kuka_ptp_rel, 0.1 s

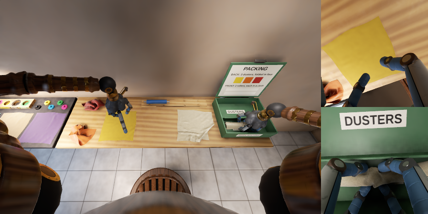R joints 85 90 -131 102 -106 40 -18, 506 -615 40, 18 0 -98, -72 -68 -13, 45, tips 0 -34 178, 31 -7 177, -3 31 177, -32 6 178. L joints 57 90 -118 121 -105 67 -3, 541 263 138, 0 0 -100, 34 -94 0, 40, tips 0 30 179, 146 0 157, 0 -29 179, -146 0 157. Torso joints 459. Base. Head 0 56. Camera 106 -1 871, 56 0 -83, 0 -100 0

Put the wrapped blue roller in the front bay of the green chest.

R: GRIP(59.6)
R: SET_thumb({thumb_x 0.0, thumb_y -1.3, thumb_z 0.3})
R: SET_index({index_x 1.9, index_y 0.9, index_z 0.2})
R: SET_middle({middle_x 1.4, middle_y 2.3, middle_z 0.5})
R: SET_ring({ring_x -2.2, ring_y -1.1, ring_z 0.0})
L: GRIP(40.1)
